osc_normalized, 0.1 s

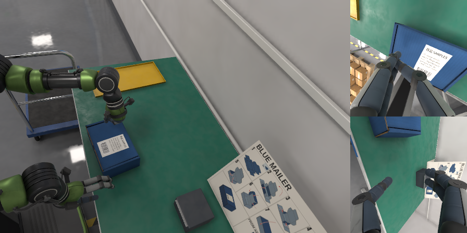R 360 -218 152, 77 -3 -64, 64 -3 77, 69, tips 0 -44 145, 12 43 146, -12 42 147. L 491 33 154, -7 27 -96, 21 -94 -28, 0, tips 0 -23 140, 12 -25 157, -12 -25 158. Base. Camera 332 -519 913, 43 48 -76, 85 -50 16

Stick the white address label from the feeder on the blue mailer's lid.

[0.000, 0.000, 0.000, 0.000, 0.000, 0.000, -0.10, 0.000, 0.000, 0.000, 0.000, 0.000, 0.000, 0.000, 0.000, 0.000, -0.023, 0.122, 0.045, -0.050, -0.010, 0.002, 1.00, 0.000, 0.000, 0.000, 0.000, 0.000, 0.000, 0.000, -0.009, 0.003, 0.000, 0.000, 0.000]
